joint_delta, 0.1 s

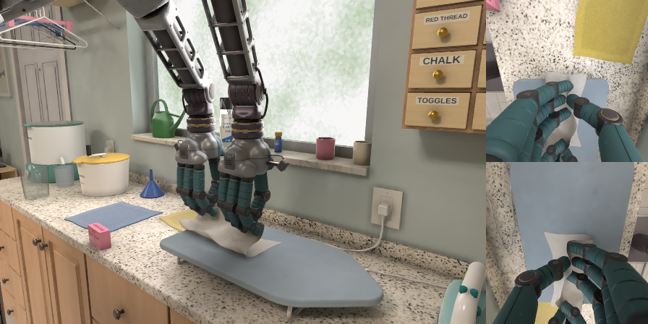R joints -9 48 -9 97 -23 36 -158, 725 -149 139, 5 0 -100, -100 1 -5, 0, tips 0 -5 231, 37 17 233, 0 23 235, -37 6 233. L joints -49 74 -61 91 52 50 157, 734 36 139, 3 0 -100, 100 0 3, 0, tips 0 13 232, 37 -2 233, 0 -14 236, -37 -2 233. Torso joints 236. Camera 34 -709 485, 75 63 -20, 65 -76 0

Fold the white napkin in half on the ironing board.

R507524501477497493499500t500505498i500500500m500495499r500500500 L522514511476507493499500t500491496i500500500m500508497r500500500
